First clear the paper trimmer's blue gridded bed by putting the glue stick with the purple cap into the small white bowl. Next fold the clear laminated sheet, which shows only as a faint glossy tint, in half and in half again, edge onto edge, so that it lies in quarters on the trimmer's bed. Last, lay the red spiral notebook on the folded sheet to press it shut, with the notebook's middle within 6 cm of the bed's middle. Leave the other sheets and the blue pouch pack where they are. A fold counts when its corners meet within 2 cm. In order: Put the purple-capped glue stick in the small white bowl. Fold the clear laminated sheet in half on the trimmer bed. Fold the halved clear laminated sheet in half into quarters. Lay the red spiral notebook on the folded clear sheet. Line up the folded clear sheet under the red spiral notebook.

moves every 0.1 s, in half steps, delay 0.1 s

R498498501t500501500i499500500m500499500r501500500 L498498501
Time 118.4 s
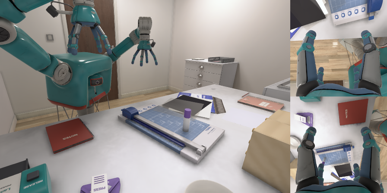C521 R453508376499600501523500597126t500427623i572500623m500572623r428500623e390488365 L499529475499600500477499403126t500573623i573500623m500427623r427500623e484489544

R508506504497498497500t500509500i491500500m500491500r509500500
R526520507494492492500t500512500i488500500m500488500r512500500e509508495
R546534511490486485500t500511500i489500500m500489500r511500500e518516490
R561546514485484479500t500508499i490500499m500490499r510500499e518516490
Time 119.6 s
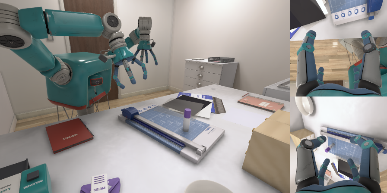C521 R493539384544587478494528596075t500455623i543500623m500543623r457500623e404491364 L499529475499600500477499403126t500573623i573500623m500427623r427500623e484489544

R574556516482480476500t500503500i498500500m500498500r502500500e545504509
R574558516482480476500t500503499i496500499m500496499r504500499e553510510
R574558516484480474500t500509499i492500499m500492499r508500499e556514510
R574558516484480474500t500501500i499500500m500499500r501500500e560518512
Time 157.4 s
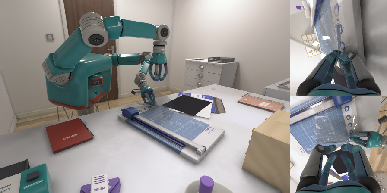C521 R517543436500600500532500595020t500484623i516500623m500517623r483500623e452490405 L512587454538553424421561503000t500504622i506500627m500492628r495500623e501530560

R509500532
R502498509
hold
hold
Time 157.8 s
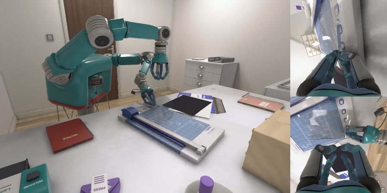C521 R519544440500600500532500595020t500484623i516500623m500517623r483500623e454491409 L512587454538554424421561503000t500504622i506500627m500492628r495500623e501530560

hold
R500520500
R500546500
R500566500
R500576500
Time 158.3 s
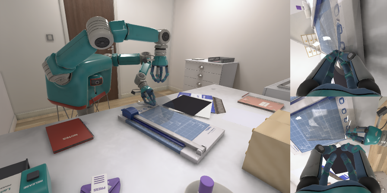C521 R519551440500600500532500595020t500484623i516500623m500517623r483500623e455494407 L512587454538553424421561503000t500504622i506500627m500492628r495500623e501530560

R500582500
R500582500
R498576501
R498570501
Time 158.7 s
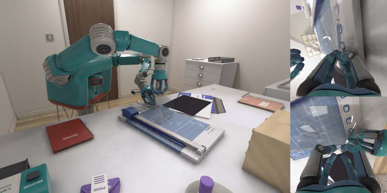C521 R519569440500600500532500595020t500484623i516500623m500517623r483500623e458501405 L512587454538554424421561503000t500504622i506500627m500492628r495500623e501530560

R500558500
R499544498
R498536501
R500534500t500499500
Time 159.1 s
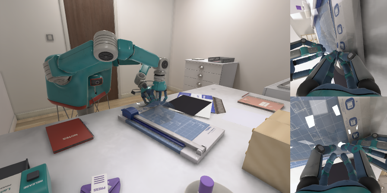C521 R519581440500600500532500595020t500484623i516500623m500517623r483500623e460506405 L512587454538554424421561503000t500504622i506500627m500492628r495500623e501530560

R505526490
R507516481
R511508473r498500501
R517502467r496500502
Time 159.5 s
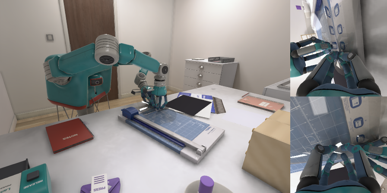C521 R520587438500600500532500595019t500484622i516500623m500517623r487500622e461509404 L512587454538554424421561503000t500504622i506500627m500492628r495500623e501530560

R517498467r495500502
R514498467t500498501r494500502
R514498467
R516498466r493500502
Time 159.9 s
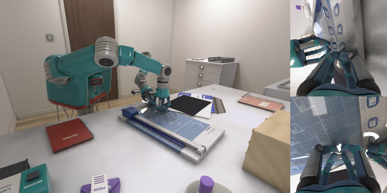C521 R523587431500600500532500595020t500484623i516500623m500517623r486500622e461511402 L512587454538554424421561503000t500504622i506500627m500492628r495500623e501530560

R517498467r493500503
R515498469r492500503
R515500469t500499501
R515498469r493500503
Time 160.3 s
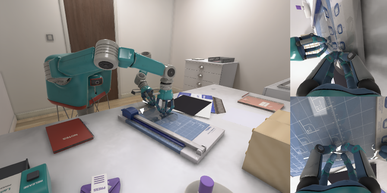C521 R527586424500600500532500595021t500483623i516500623m500517623r485500622e461513401 L512587454538554424421561503000t500504622i506500627m500492628r495500623e501530560

R515498469t500501500r493500503
R514500470
R514500470
R514500473
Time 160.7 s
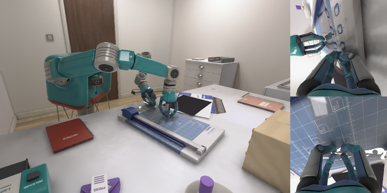C521 R530587417500600500532500595020t500483624i516500623m500517623r481500624e462516400 L512587454538554424421561503000t500504622i506500627m500491628r495500623e501530560

R509506482r497500501
R504510492
Rr499500500
R500504500500500500500m500500501
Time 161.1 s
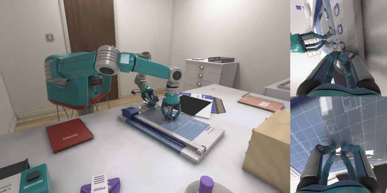C521 R532588414500600500532500595020t500483623i516500623m500516623r481500624e463518400 L512587454538554424421561503000t500504622i506500627m500491628r495500623e501530560

hold
Rm500501501r498500501
Rr499500501
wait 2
Rr499500501
Rr500500501
Rm500502501
R499500498r500500501
R497490500r500500499
R504482499
R521486498
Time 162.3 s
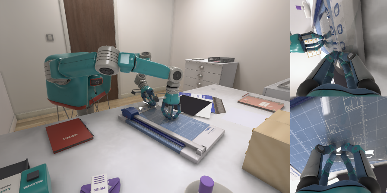C521 R532586414500600500532500595020t500483623i516500623m500517624r483500624e463518401 L512587454538554424421561504000t500504622i506500627m500491628r495500623e501530560

R531498497m500501500r501500500
R520514499r501500500
R506522500
R500516500
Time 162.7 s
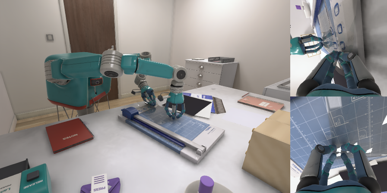C521 R537587413500600500532500595020t500483623i516500623m500517623r483500623e466523406 L512587454538554425421561503000t500504622i506500627m500492628r495500623e501530560

R500504500
R499490498
R497480505
R487482524
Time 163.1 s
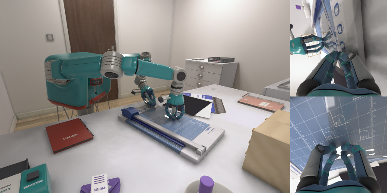C521 R537587413500600500532500595020t500483623i516500623m500517623r484500623e465522406 L512587454538554425421561503000t500504622i506500627m500491628r495500623e501530560

R478492542
R476496546
R479502541
R488514523
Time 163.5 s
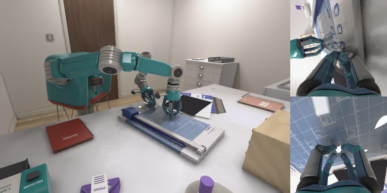C521 R533585422500600500532500595020t500483623i516500623m500517623r484500623e464517404 L512587454538554425421561503000t500504622i506500627m500491628r496500623e501530560

R495522507
R497518500r499500500 Lr542500448
R497504500
R497490500
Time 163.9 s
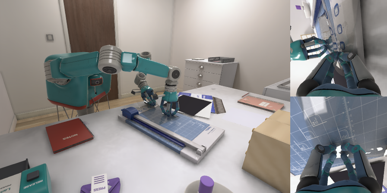C521 R532588423501600500532500595020t500484623i517500623m500517623r483500623e464518404 L512587454538554425421561503000t500504622i506500627m500491628r496500623e501530560

R497480505e497484505
R488482520m500502501r500500501
R481492537r500500501
R478498542
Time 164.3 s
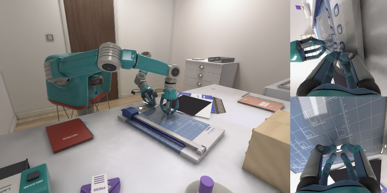C521 R530585427500600500532500595020t500483623i517500623m500517623r483500623e463514405 L512587454538554425421561503000t500504622i506500627m500491628r496500623e501530560

R480502538
R488514520
R497522505m500499500
R498518501
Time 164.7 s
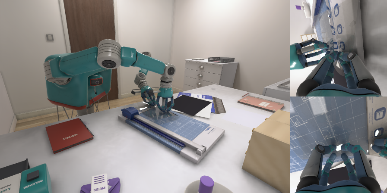C521 R527587433500600500532500595021t500483623i517500623m500518624r483500624e463513406 L512587454538554425421561503000t500504622i506500627m500492628r496500623e501530560

R498504501m500499500
R498490501
R497480505t500500499m500499499r501500499
R488482520
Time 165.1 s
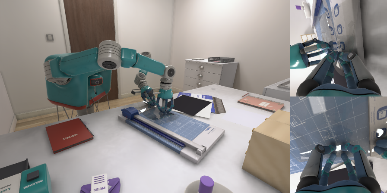C521 R527587433500600500532500595020t500483623i517500623m500517623r483500624e463512406 L512587454538554425420561503000t500504622i506500627m500492628r496500623e501530560

R481492534
R479496541
R481502534
R490514519t500499501 Lt500468469
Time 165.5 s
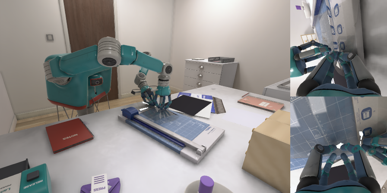C521 R523585440500600500532500595020t500483622i517500623m500516623r483500623e463509408 L512587454538554425421561503000t500503622i506500627m500492628r496500623e501530560

R497522505
R498518501
R498508501m500501501r500500501
hold
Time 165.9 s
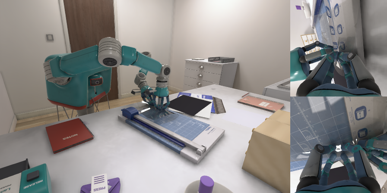C521 R523588442501600500532500595020t500483623i517500623m500516622r484500623e463511408 L512587454538554425421561503000t500503622i506500627m500492628r496500623e501530560

hold
hold
hold
Rt500500501r499500500 Li453500440m500550438
hold
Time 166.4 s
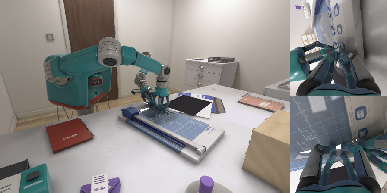C521 R523588442500600500532500595020t500483623i517500623m500516623r484500623e463511408 L512587454538554425420561503000t500503621i505500626m500492627r495500623e501530560

Rm500502501
R498500501t500495500i506500500m500508501r493500500
R497484500t500494500i507500500m500509501r492500500
R491474492500498500500t500493500i505500500m500509501r492500500
